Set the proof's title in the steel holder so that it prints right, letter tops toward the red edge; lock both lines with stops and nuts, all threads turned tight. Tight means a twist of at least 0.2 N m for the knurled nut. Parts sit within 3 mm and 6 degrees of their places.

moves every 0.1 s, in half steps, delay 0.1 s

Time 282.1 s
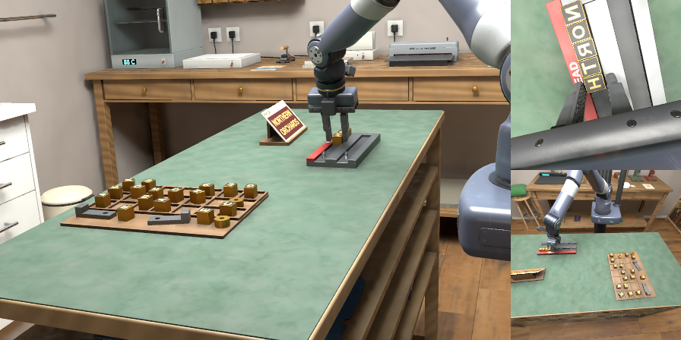C516 R545588633511596526593499463033e575481560

R502492499
R502480499
R499468496
R494462487500500500497
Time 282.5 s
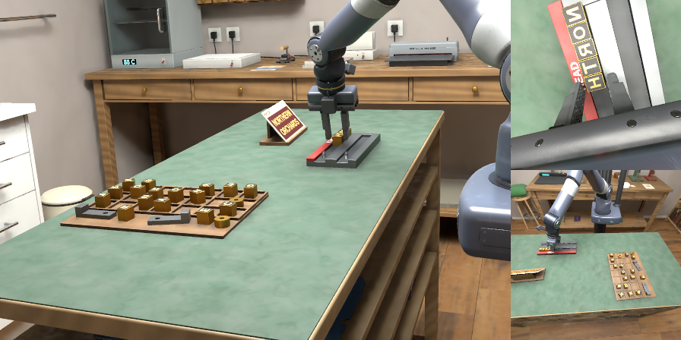C516 R545586633511596526593499463033e575480560

R481470464498500501500
R462486433494500502500
R444494405495502504500
R436498387493502504500
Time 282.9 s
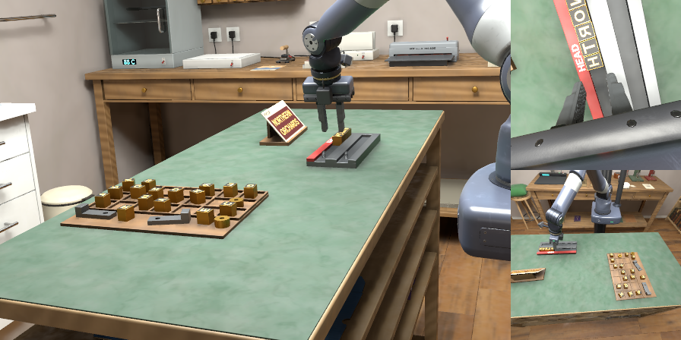C516 R541581625510597524593499463030e575476555

R433498379492502503500
R431500380492502503500
R430500378492502503500
R430498378491502503500
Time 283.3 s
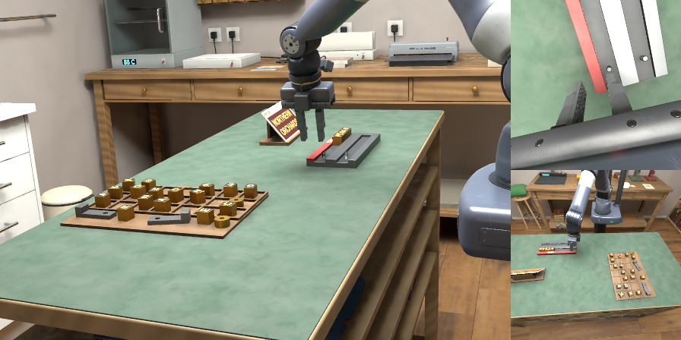C516 R526581600508598520592500462030e568471543

R430498378491502503500
R431500380491502503500
R431498380491502505500
R432498382493502504500
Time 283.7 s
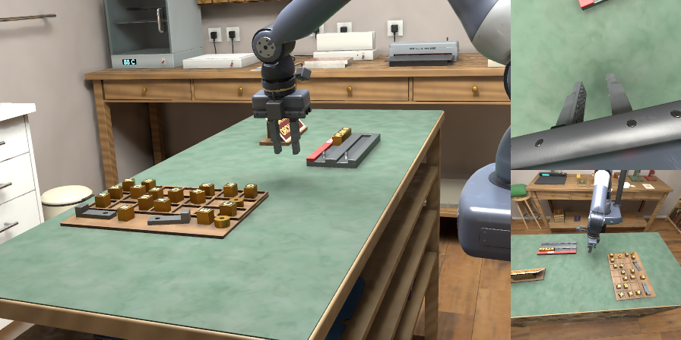C516 R511581573507599513592499461030e562469531

R430498378492502503500
R431500380491502503500
R432500384491502505500
R432500382491502505500
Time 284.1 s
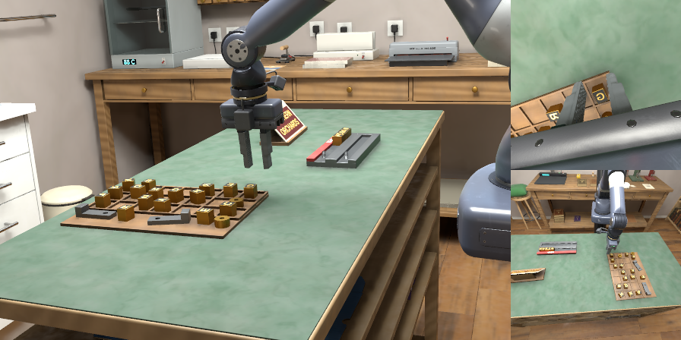C516 R495581547504600508591499459030e555470520

R432498384491502505500
R438500392492502503500
R448504412494502502500
R461510431495502504500
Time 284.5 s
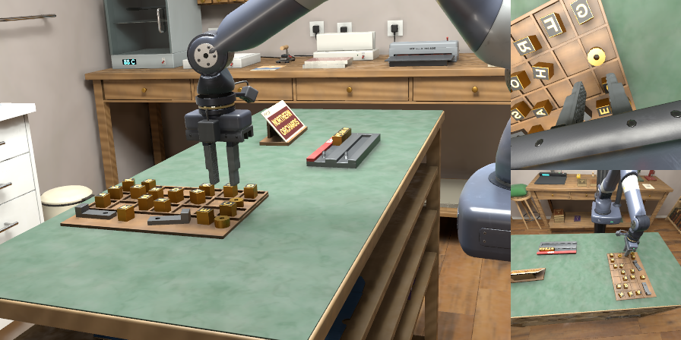C516 R480581522502600503591499458030e548474510

R474510456
R488510479
R497506492498500501500
hold
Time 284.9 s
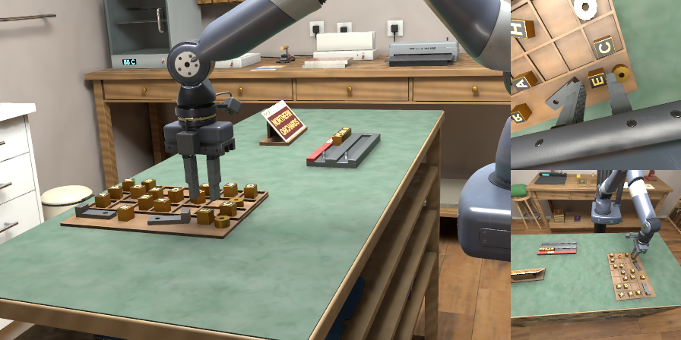C516 R474583511500600501590500457030e544478505

hold
hold
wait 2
R503498503
hold
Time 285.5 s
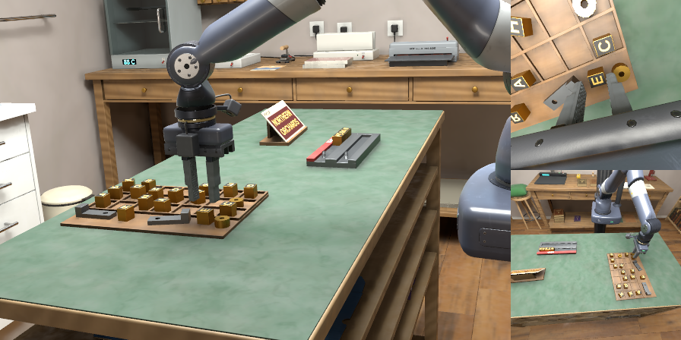C516 R474584511500600500590500457030e544478505

hold
hold
R504502501
R504506499
R504512499500498500500
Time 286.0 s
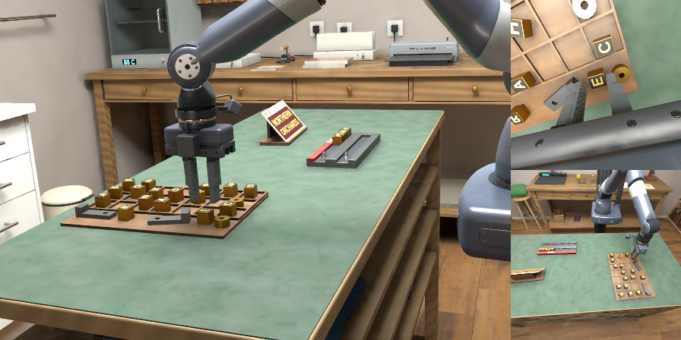C516 R474584511500600500590500457030e544478505

R504516499
R504516501
R503512501
R503508501
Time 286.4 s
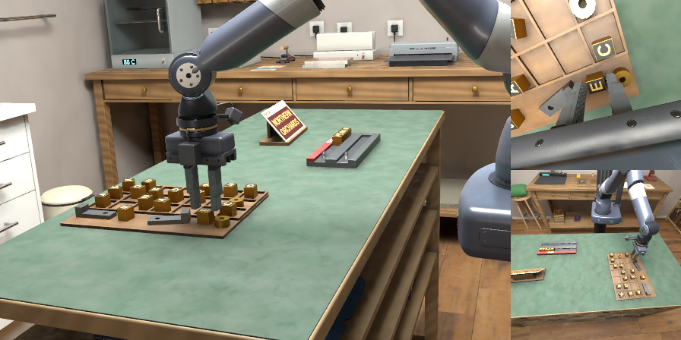C516 R474588511501600500591499458030e543480505

R503504501
hold
hold
R502498499501500502470
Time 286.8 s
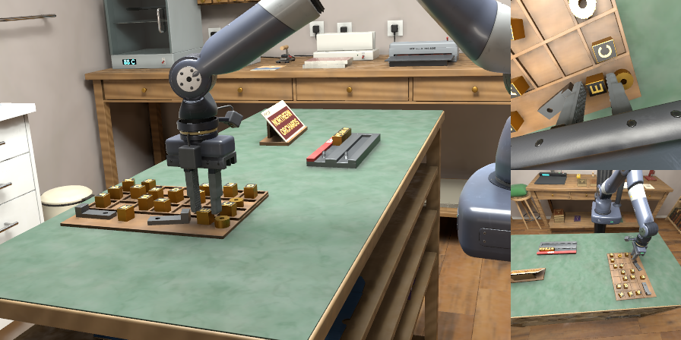C516 R474589511500600500591500458030e542480505

hold
hold
R503498501
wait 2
R503482501
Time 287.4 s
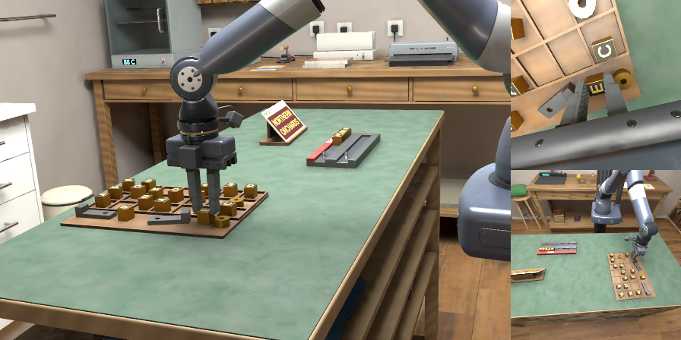C516 R474589511500600500591500458023e542480505

R503466501
R504448505500502500500
R508442512500508500500
R522458535500526500500
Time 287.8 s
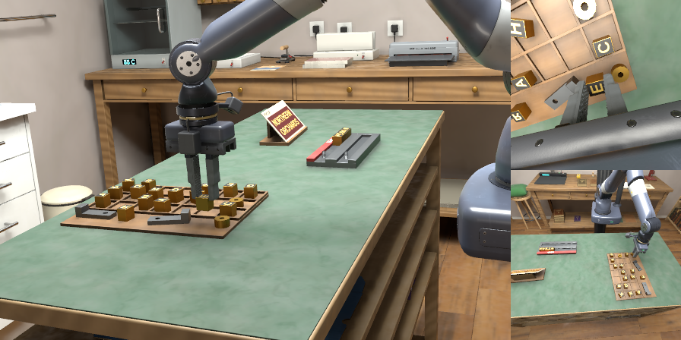C516 R475579512500600500590500455023e546476505

R538482561500546500500
R553492585498564501500
R562496599500576500500
R564498605499580498500
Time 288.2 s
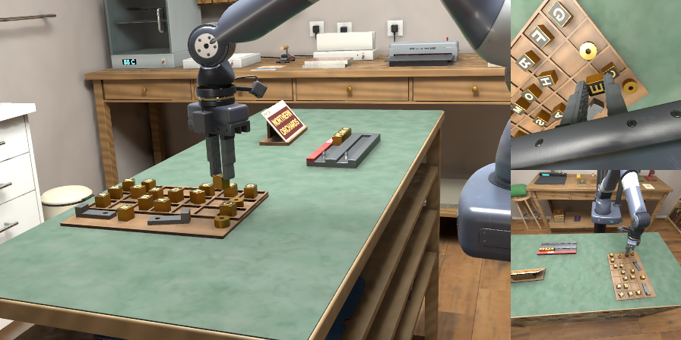C516 R485577529500600500561500421023e553470513

R564498605500580500500
R564498605502578499500
R566498606502580499500
R566500604500580500500
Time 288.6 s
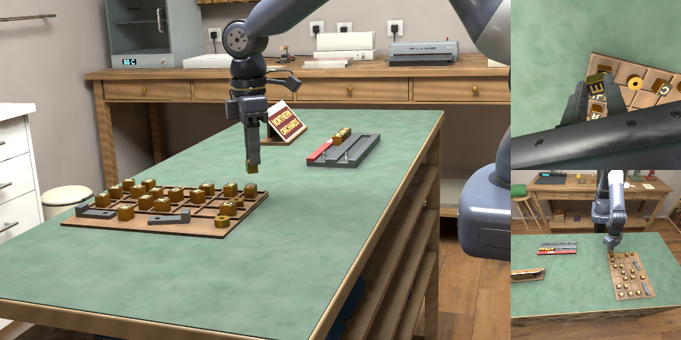C516 R499577552500600500506500400023e560468524

R564498607500582500500
R564498605501580497500
R564498605501578497500
R563498603502578499500
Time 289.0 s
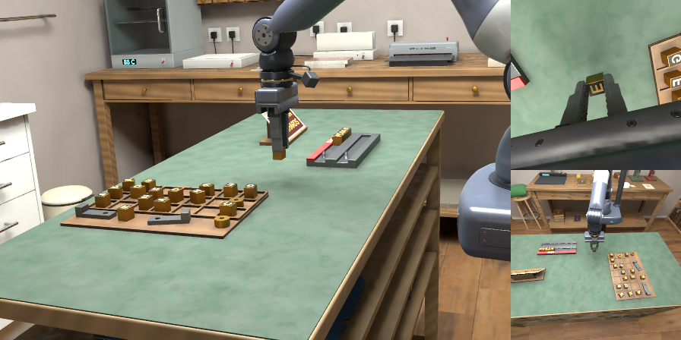C516 R511577572500600499453499411023e565468532

R564498605502580499500
R563500603502580499500
R563500603502580499500
R564498605502582499500
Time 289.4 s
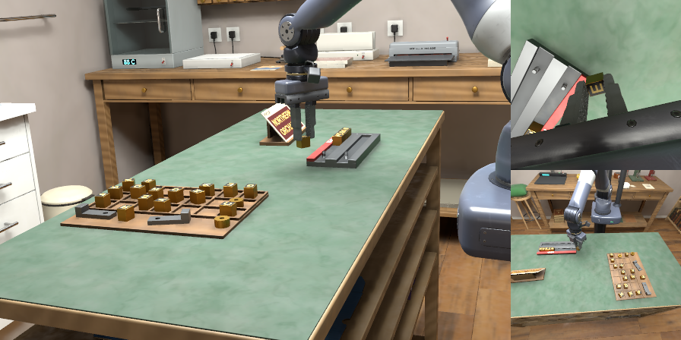C516 R524577595500600500411500454023e570470543

R562498601502578499500
R561500597500574500500
R554500589500568500500
R541504569502554499500
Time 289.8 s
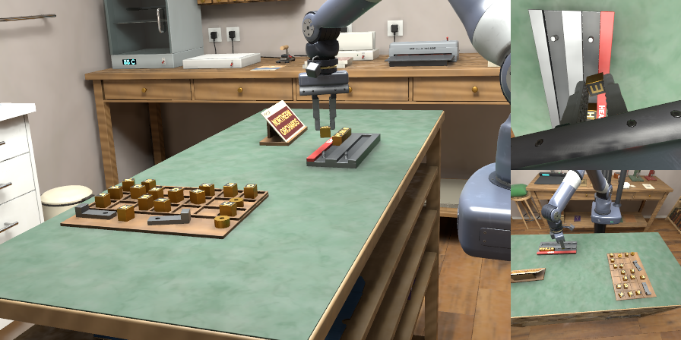C516 R538578618500600499401500510023e576475555

R532508550502540499500
R517508526502522499500
R508504512502510499500
hold
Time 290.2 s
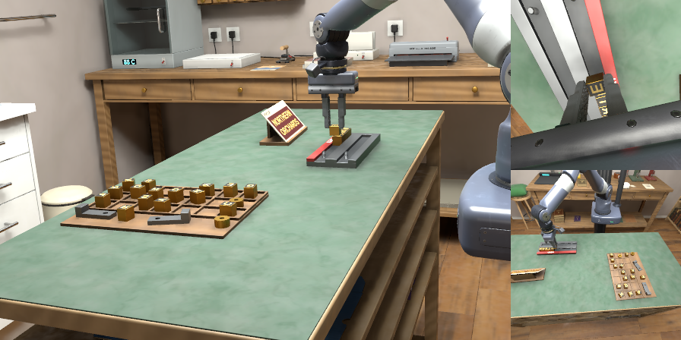C516 R543579627500600500406500535023e579481562

hold
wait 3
R501498496
hold
hold
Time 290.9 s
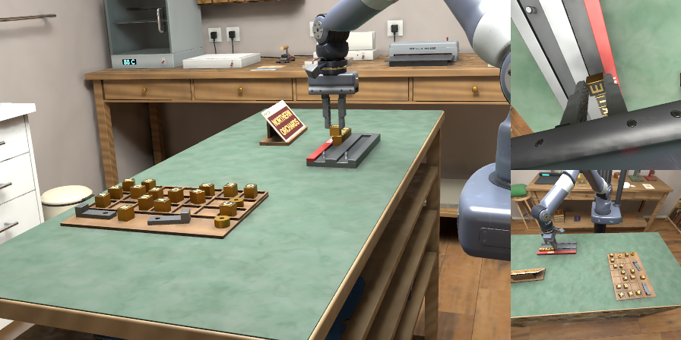C516 R543579627501600501407500536023e579481562

R499498498
hold
hold
R502504499
R504510499499500503500
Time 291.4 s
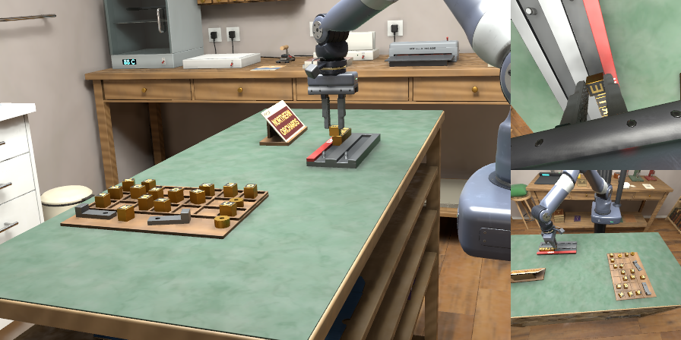C516 R543579627501600501407500536023e579481562

R504514499
R502516499
R500518500
R502516499
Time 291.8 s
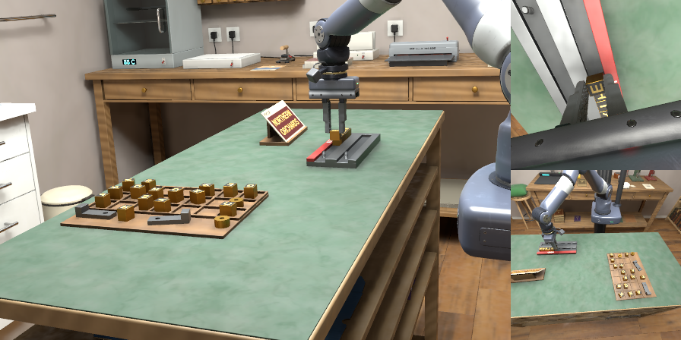C516 R543583627499600500407500536023e579482563

R503512501
R503510501
R503508501
R503504501
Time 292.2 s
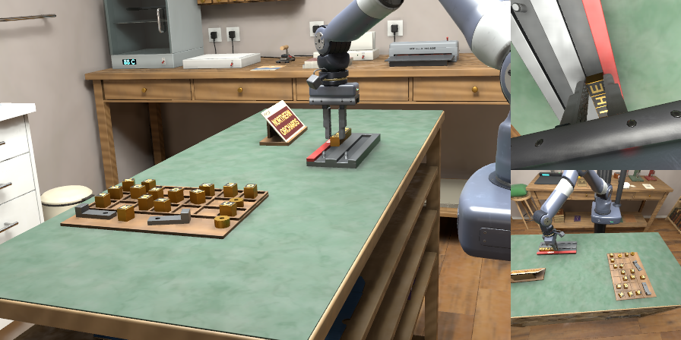C516 R543586628500600500407500536023e578484564

hold
hold
R502498499
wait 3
R499498498500500500510
hold
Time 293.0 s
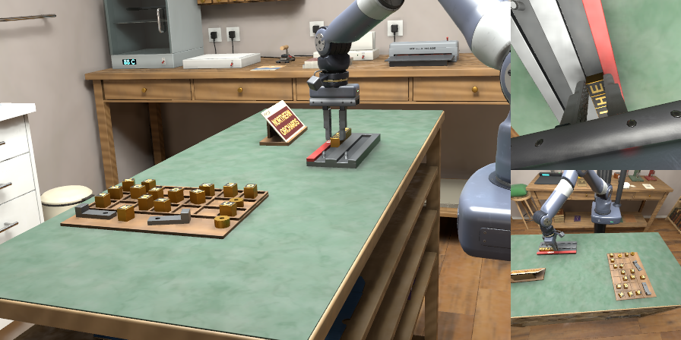C516 R544587628499600500407500536023e578484565

hold
hold
R502498499
R502490499
R501480497
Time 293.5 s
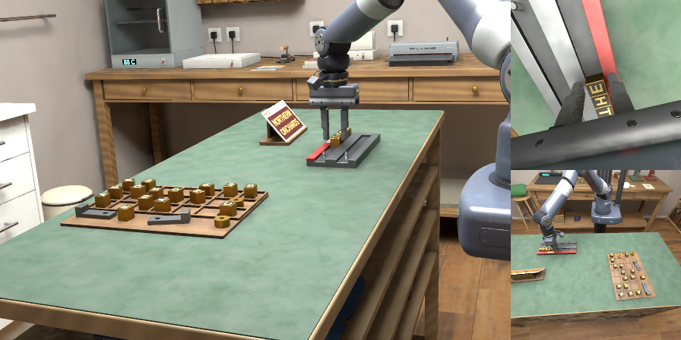C516 R543586628500600500407500536033e578484565

R495474491500500500503
R487474481
R465480459
R440490432500502500500
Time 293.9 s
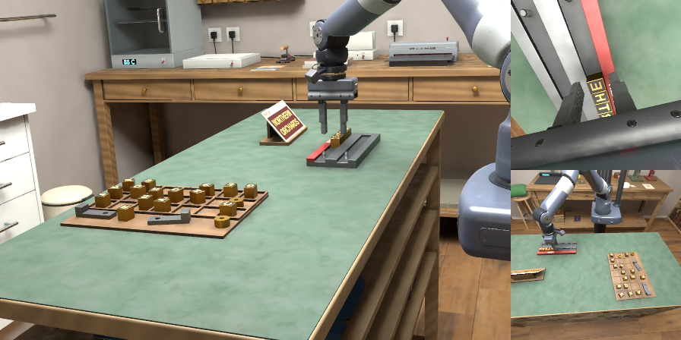C516 R542582626500600500407500536036e578482562

R423498412
R414498403
R412498399
R412498399500502500500
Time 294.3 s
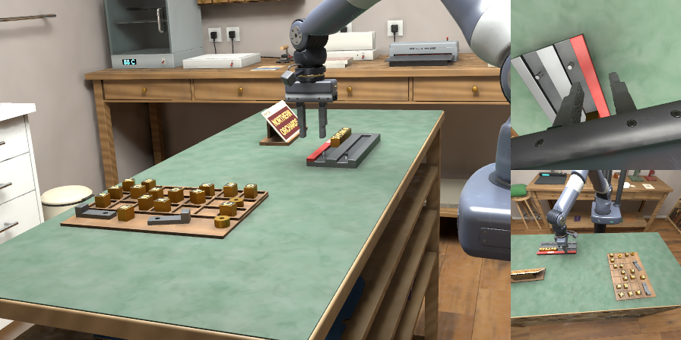C516 R526581609500600500407500537036e571477553

R413498401
R413498401
R413498401
R411498402500502500500
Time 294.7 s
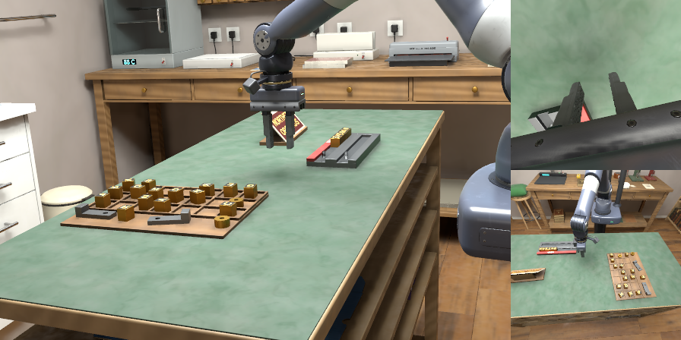C516 R504581584500600500407500538036e559476540

R411498402
R414498403
R416500404
R424502414
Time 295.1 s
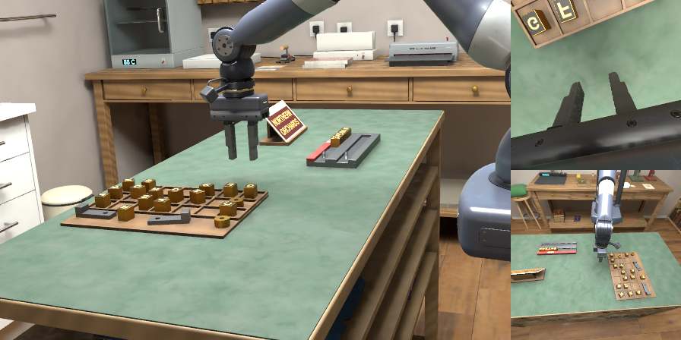C516 R487581566500600500408500539036e551479532

R439504432499502503500
R455508448
R474510469
R488508485
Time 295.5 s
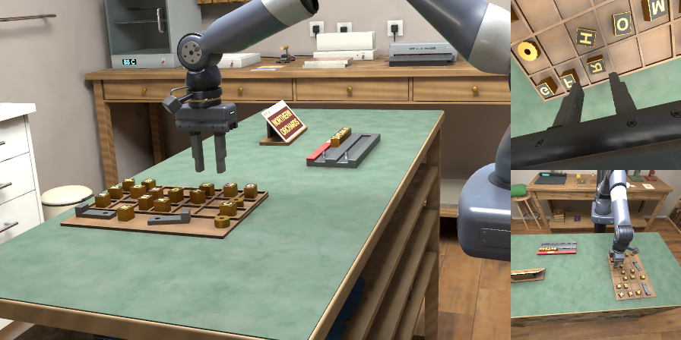C516 R473582550500600500408500539036e543484525

R499504496500500500500
hold
hold
hold
